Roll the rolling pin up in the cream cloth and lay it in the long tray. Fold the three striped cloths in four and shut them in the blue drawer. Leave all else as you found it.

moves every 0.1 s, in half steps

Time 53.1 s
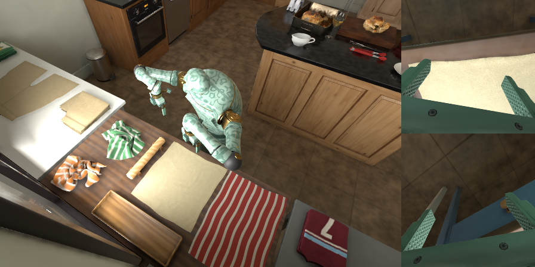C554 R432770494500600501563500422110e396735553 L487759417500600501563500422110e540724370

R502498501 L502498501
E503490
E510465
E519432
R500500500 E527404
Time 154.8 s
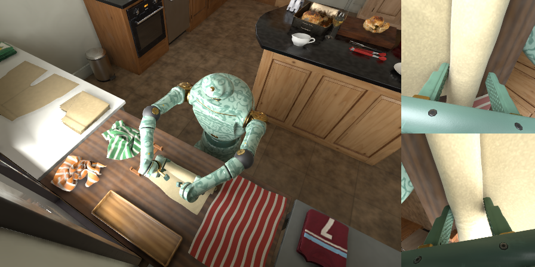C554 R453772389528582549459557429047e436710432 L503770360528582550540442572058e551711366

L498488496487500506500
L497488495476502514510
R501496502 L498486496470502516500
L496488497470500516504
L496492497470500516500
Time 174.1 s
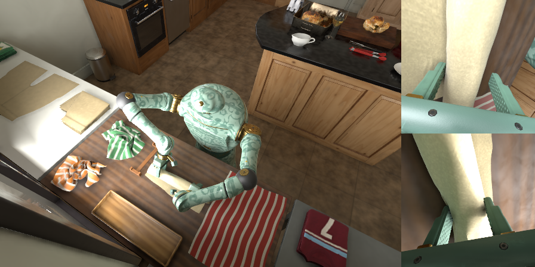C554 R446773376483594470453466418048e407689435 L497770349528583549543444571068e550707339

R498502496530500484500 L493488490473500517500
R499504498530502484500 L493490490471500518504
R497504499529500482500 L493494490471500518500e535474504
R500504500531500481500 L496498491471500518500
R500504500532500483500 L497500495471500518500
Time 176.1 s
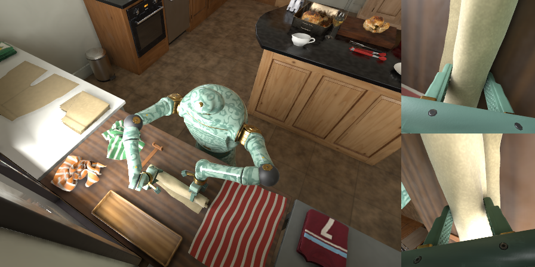C554 R444772373529581551459559430048e416706413 L493773342480593470547536580048e570698341

L502502504
L502502504500500500490
L502502504500500500490
L501502502500500500490
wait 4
R502494504501498497510 L503500501499500498500
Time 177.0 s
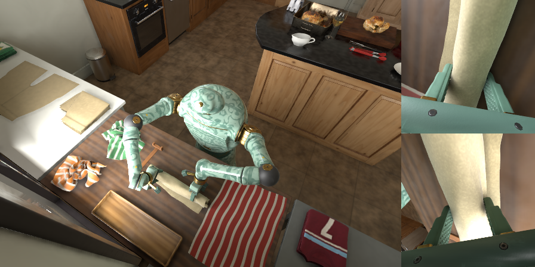C554 R444772373529581551459558430048e416706413 L493773343480593469547537580047e570698341

R503490507500498496500 L502498499498498496500
R502488504
R499488498497498499510 L500500500501498497500
R497486495488498508500 L501500497512498492500
R494486492477500513510 L501500497522498485500
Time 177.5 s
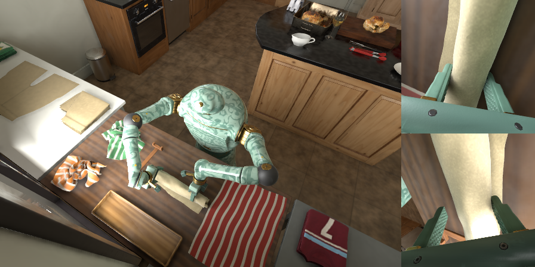C554 R444769373529582550460557428068e415704415 L493773343483594470547535581047e569698341

R493490490472502515500 L501502497527498483500
R493492490470500516504 L501502497529500482500
R496494491471500518500e486472531 L501502497531500481500
R497498493471500518500e487472533 L501504497531500481500
R497500495470500516500e485480529 L502504499531500481500
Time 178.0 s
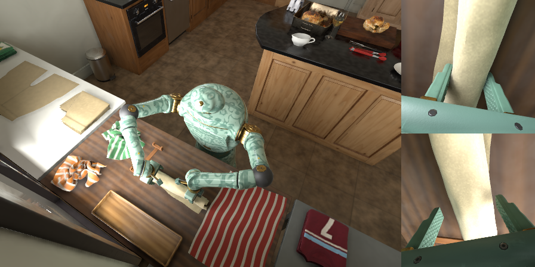C554 R443767370514596524453527416082e411697423 L492773341499600499550502587047e564700340

R497504495470500516500 L502504499531500481500
R497504495470502516500 L501504497531500481500
R498504496470502516503 L502504499531500481500
R498504496470500516500 L502504499531500481500
R498506496471500518497 L502502499531500481500
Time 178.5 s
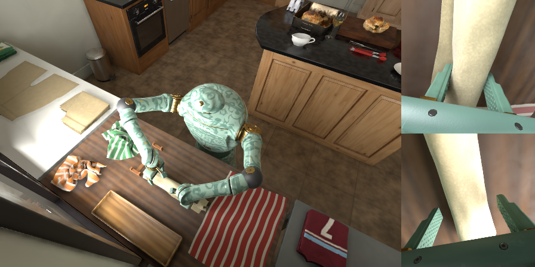C554 R442769369500600499451499413085e407693430 L492772341514596524548472583047e553704340

R496506495471500518500 L502502499530500479500
R495504494470500516494e501482517 L504500498528500480500
R496502491470500516500 L502498499529500482500
R497504493472500515494 L502498499529500482500
R497504495483500510500 L503500501519500489500
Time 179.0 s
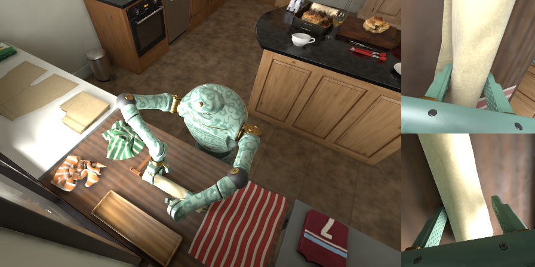C554 R441771367484594470454465418070e407689434 L491771340529581552540441570047e539710342

R498506496495500503490 L501502502
R501506497 L504504503
R499506498500500500484 L504504503
R501504502
hold
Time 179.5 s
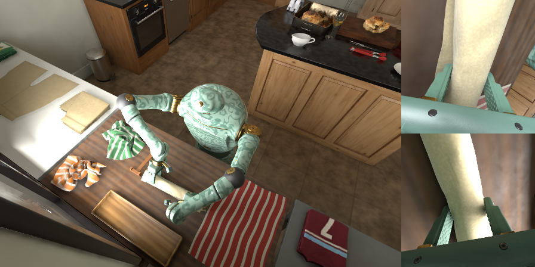C554 R441772366483593467454463419048e407690434 L491771340530579554538438569047e538711343

R501500502
R500500500500502500490
R500500500500500500490
R500500500500500500490
hold
hold
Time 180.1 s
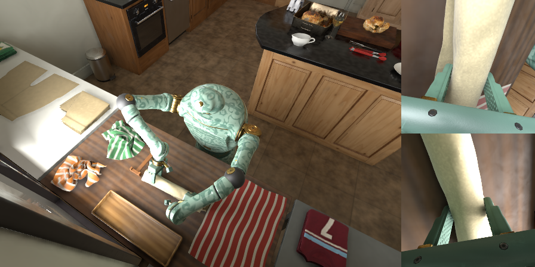C554 R441773367483593467454463419047e407690434 L491771340530579554538438569047e538711343

L506504504500506500510
L507502506501506502511
L506498504501506502500
L503498496500504500510
L502494495487502506500
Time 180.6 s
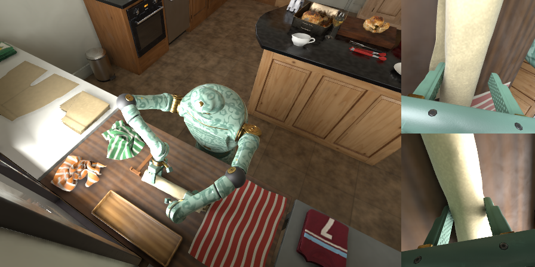C554 R441772367483593467454463419047e407690433 L492770340531579553540439568067e538710343

L498496492476502514511
L499490494471500518500
L497492495469500519504
L498494496468500517500
L497496499468500517500
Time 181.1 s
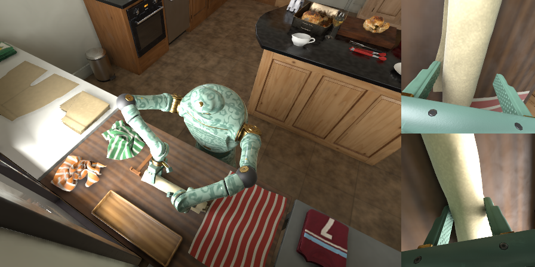C554 R441773367483593468454463419047e407690434 L491768339518593531547464580082e550703341

L498500501469500519500e544476499
L501502502469500519500
L501502502469500519500
L501502502471500518500
L501506502471500518500
